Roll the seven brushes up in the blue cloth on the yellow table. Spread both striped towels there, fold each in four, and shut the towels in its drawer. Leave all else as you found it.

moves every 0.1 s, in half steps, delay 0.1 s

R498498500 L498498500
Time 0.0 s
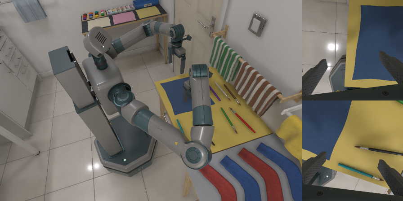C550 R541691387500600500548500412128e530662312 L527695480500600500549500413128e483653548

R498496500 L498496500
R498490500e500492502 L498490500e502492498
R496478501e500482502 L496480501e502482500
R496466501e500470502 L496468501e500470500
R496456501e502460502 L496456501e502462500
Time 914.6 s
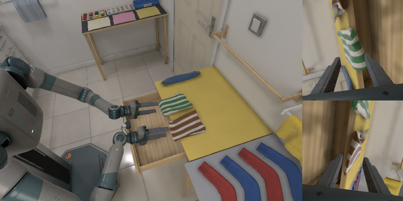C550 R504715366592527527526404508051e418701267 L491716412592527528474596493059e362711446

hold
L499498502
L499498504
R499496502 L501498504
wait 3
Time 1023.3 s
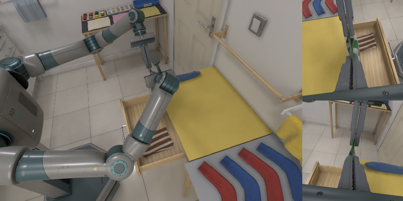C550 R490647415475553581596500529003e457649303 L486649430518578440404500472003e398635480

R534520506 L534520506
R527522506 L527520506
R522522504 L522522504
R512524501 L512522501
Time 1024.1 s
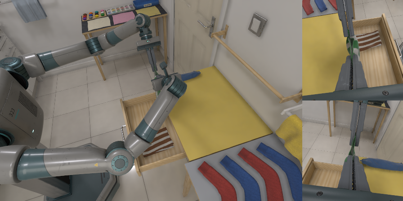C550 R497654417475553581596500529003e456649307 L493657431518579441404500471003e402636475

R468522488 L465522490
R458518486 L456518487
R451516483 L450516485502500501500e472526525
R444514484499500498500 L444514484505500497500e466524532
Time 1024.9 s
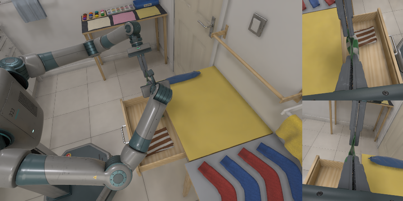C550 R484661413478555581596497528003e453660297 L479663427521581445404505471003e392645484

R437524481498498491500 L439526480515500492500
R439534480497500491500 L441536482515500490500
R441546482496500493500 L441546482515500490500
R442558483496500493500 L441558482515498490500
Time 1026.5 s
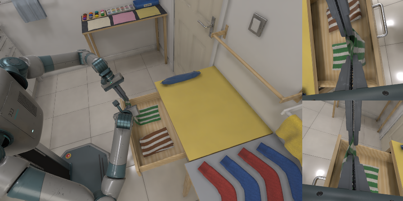C550 R448699402490562578594480529003e434687273 L444702417542588478410536473003e364667494

L492510498
L496502499502500499500
R498500499
hold
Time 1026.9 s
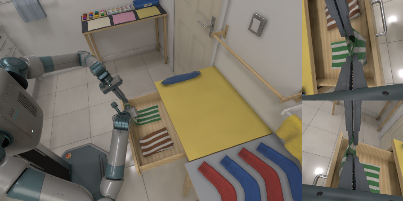C550 R447700402490563577593479529003e434688273 L443703416543588480411537473003e364668494

hold
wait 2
R501498498500502500500 L500498500
R508502502498512506500 L506502502
R515506505497522512500 L515506506498500499500
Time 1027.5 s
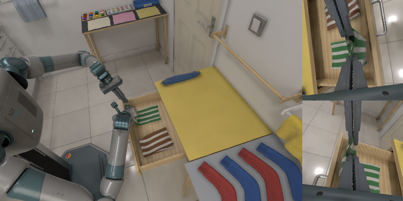C550 R447701402490563577593479529003e434688273 L443703416543588480411537474003e364668494

R521508506495530515500 L521508508
R525510507493536517500 L522510509496502501500
R524508509493536517500 L524508509
R526508510492538519500 L524508509
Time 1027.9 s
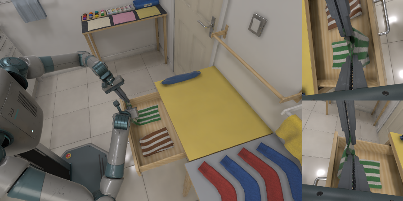C550 R450702403496564577598486516003e433690275 L446705418542588479411537473003e364669493

R532510512494538519500 L530508511498500501500
R540512512494538519500 L536510513498500501500
R544514513494536519500 L542514514496500501500
R548516514495536517500 L544516515
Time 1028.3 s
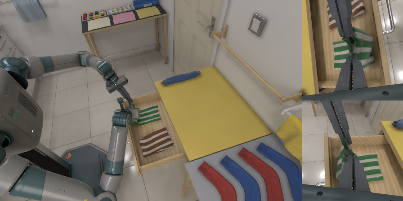C550 R455704405504567575600497497003e432692279 L450707419541588477410535473003e365669493

R545518516493536517500 L542518514496502499500
R545520516493538517500 L542518514
R544520515492538519500 L540520514496502499500
R544522513494538519500 L540520514
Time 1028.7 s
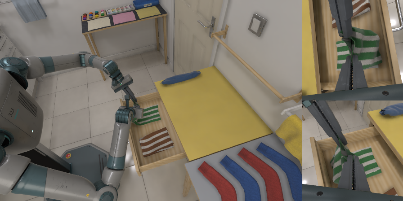C550 R463707408511570571597506478003e432693285 L457710422541588475410534473003e366669492

R542524512494536519500 L538522513496500501500
R540526512494536519500 L536524513
R538528511495536517500 L536526513498500501500
R538530511493538517500 L534528512498500501500
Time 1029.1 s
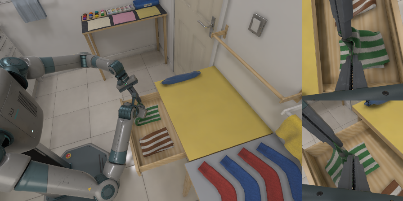C550 R469711410517574566590516459003e431694292 L464713424540587473410533473003e368670490

R536532511493538517500 L534528512
R536532511492538519500 L532530512496502499500
R535534510494538519500 L530530511
R535534510494536519500 L528532510496502499500
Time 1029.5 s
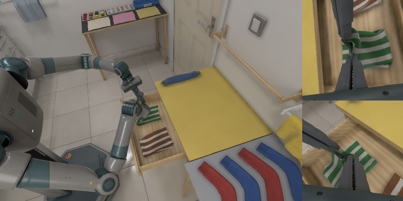C550 R475716412522578559578522442003e430695300 L469718426539587471409532473003e370671488

R533536510493538517500 L528532510
R531538509493538517500 L526534510498500501500
R529540507493538517500 L524534511498500501500
R527540506493536517500 L520534510498500501500
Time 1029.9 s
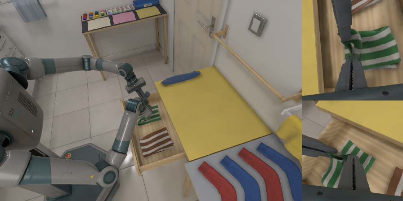C550 R481722415524582552561529426003e429695309 L475725428539587469409531473003e372673485

R520530502494526513500 L514524508
L507514504498500499500
L499502502
hold
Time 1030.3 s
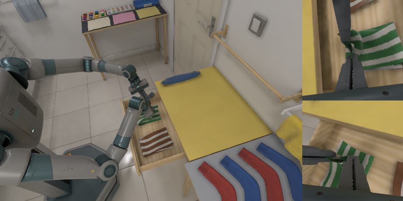C550 R484727416524585547549531418003e428695313 L477729429538587468409530473003e373675484

hold
hold
R506504500502504501500 L501500502
R509510505505506504500 L505506504500502500500
R512516508510508507500 L511512505
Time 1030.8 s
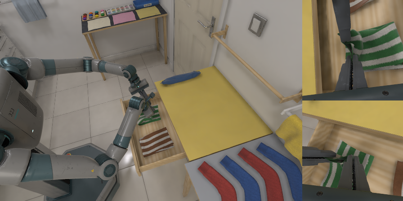C550 R484727416525585546548531418003e428695314 L477729429539586468409531472003e373675484

R514522510514508510500 L515516506
R517526511517510511500 L519522508
R519530512519510512500 L519526508498500499500
R519534512521512514500 L520530510
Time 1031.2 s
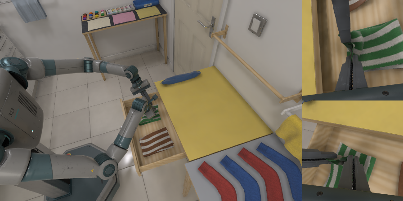C550 R486730418522583551543538418003e426696315 L480732430538586467409530473003e374675482

R520534510523512515500 L520532510
R521536508523512515500 L520534510500500500500
R521536506521512514500 L516534509
R519536506521512514500 L514532508500500500500
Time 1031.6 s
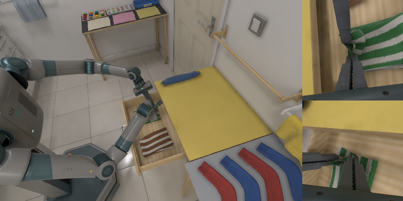C550 R489736420519579558534551421003e424698315 L483737432538586466409530473003e376677480

R518532503519510512500 L513528506
R515528500516510511500 L511524505498500499500
R511522499512508508500 L508520502
R507516498508506507500 L503512503
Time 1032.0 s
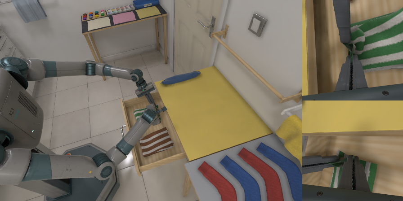C550 R492741421516574566526561425003e422700316 L486742433538586466408529473003e378678477

hold
hold
L498498501
hold
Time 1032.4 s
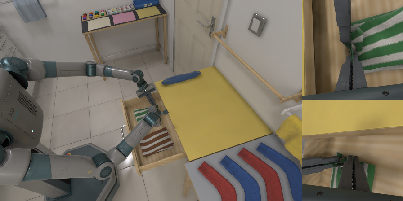C550 R493743421515572568522565427003e421700316 L487744433538586465408530473003e378679476

hold
R504498499
R510496501498500499514
R510494501498500499506
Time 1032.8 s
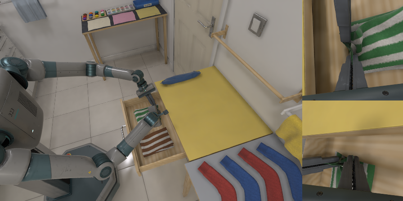C550 R493743421515572568522565427003e421700316 L487744433538586466408530473003e378679476

R509494498498500499509
R504492499
R504492495
R505486489
